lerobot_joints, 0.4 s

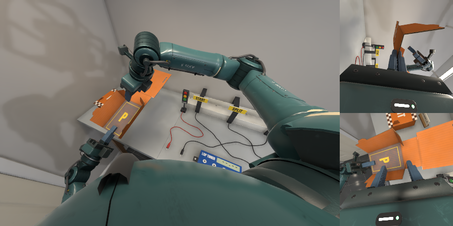R joints 81 27 -72 108 -113 82 36, 487 -8 298, 39 31 -87, 66 -75 3, 55. L joints -10 10 -2 100 -60 48 -16, 443 113 163, 63 -74 26, -17 19 97, 1. Torso joints 464. Base. Camera 103 -26 588, 62 -22 -75, -33 -94 0
{"right_j1.pos": 80.9, "right_j2.pos": 27.0, "right_j3.pos": -72.1, "right_j4.pos": 108.1, "right_j5.pos": -112.9, "right_j6.pos": 82.4, "right_j7.pos": 36.2, "right_grip.pos": 50, "left_j1.pos": -10.5, "left_j2.pos": 9.9, "left_j3.pos": -1.9, "left_j4.pos": 100.0, "left_j5.pos": -59.7, "left_j6.pos": 48.2, "left_j7.pos": -15.5, "left_grip.pos": 1, "t1.pos": 463.5, "forward.pos": 0.0, "left.pos": 0.0, "turn_left.pos": 0.0}

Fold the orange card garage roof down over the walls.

{"right_j1.pos": 71.7, "right_j2.pos": 43.7, "right_j3.pos": -67.4, "right_j4.pos": 117.8, "right_j5.pos": -116.8, "right_j6.pos": 68.8, "right_j7.pos": 35.5, "right_grip.pos": 69, "left_j1.pos": -10.5, "left_j2.pos": 9.9, "left_j3.pos": -1.8, "left_j4.pos": 99.9, "left_j5.pos": -59.5, "left_j6.pos": 48.4, "left_j7.pos": -15.6, "left_grip.pos": 0, "t1.pos": 463.5, "forward.pos": 0.0, "left.pos": 0.1, "turn_left.pos": 0.0}
